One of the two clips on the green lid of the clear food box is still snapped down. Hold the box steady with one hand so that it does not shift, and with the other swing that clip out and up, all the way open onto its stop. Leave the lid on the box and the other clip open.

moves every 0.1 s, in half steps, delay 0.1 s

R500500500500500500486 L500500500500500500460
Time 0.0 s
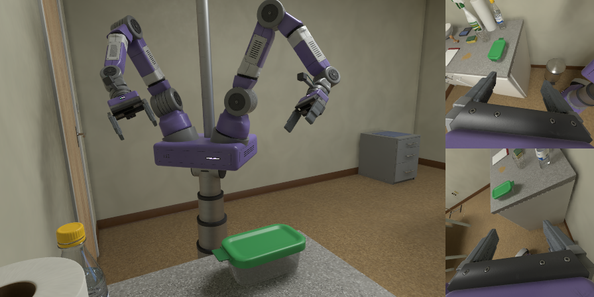C512 R435527455547567443412531464094e406439545 L557532471443560444457535583094e546438519

R507504493 L499504494502500500500
R520510483498500502500 L500510482504500501500
R539516469495500505500 L499520463506500501500
R556522454495500505500 L496530446508502502500
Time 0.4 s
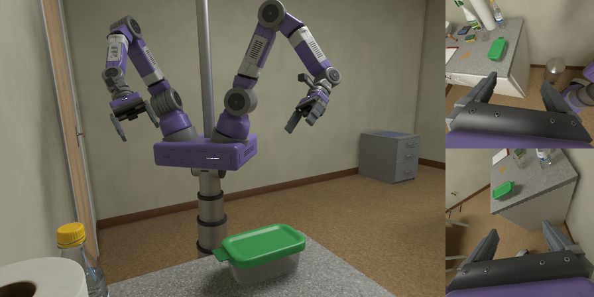C512 R438529452546567442412530464084e406440543 L557533468442561446457534584084e547439519

R566526446495500505500 L498534438508502500500
R568528444493500505500e513524431 L499534435508500500500
R570526446493500505500e540518430 L497532434508500502500
R574526445493500507500e571512430 L497534432508500502500
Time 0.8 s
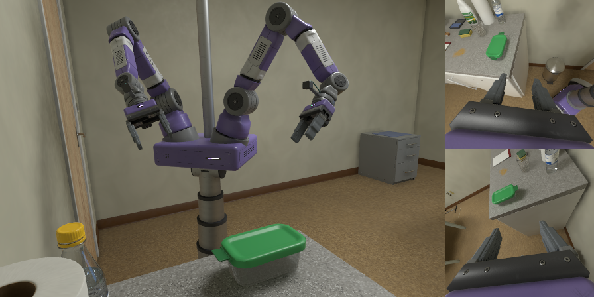C512 R453535441544566439411525462080e407444530 L556540454441564450457528586054e554443513

R577526440493500507500e590512434 L499536431510500500500
R575528437493500507500e598518438 L499538431510500500500
R574528437493500507500e598524446 L495538430508500502500
R573528439493500505500 L495536430508500502500
